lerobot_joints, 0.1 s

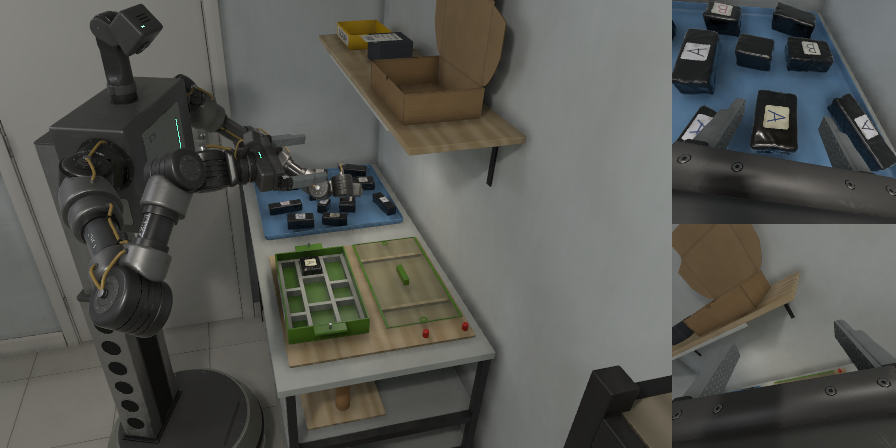R joints 73 55 -33 141 -62 -34 -41, 536 -200 1435, 84 53 -7, 50 -82 -27, 110. L joints 32 37 -54 65 42 -93 -102, 532 592 905, 1 82 -58, 100 -1 0, 86. Torso joints 892. Base. Camera 719 -1170 1919, -11 83 -55, 99 13 0
{"right_j1.pos": 73.4, "right_j2.pos": 54.5, "right_j3.pos": -33.0, "right_j4.pos": 140.6, "right_j5.pos": -61.5, "right_j6.pos": -33.9, "right_j7.pos": -40.6, "right_grip.pos": 100, "left_j1.pos": 31.8, "left_j2.pos": 37.2, "left_j3.pos": -54.4, "left_j4.pos": 65.0, "left_j5.pos": 41.6, "left_j6.pos": -93.1, "left_j7.pos": -101.5, "left_grip.pos": 78, "t1.pos": 892.3, "forward.pos": 0.0, "left.pos": 0.0, "turn_left.pos": 0.0}

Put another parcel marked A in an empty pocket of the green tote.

{"right_j1.pos": 73.5, "right_j2.pos": 54.6, "right_j3.pos": -33.0, "right_j4.pos": 140.7, "right_j5.pos": -61.6, "right_j6.pos": -33.9, "right_j7.pos": -40.5, "right_grip.pos": 100, "left_j1.pos": 32.9, "left_j2.pos": 35.4, "left_j3.pos": -53.7, "left_j4.pos": 60.6, "left_j5.pos": 41.3, "left_j6.pos": -94.0, "left_j7.pos": -100.0, "left_grip.pos": 78, "t1.pos": 892.4, "forward.pos": 0.0, "left.pos": 0.0, "turn_left.pos": 0.0}
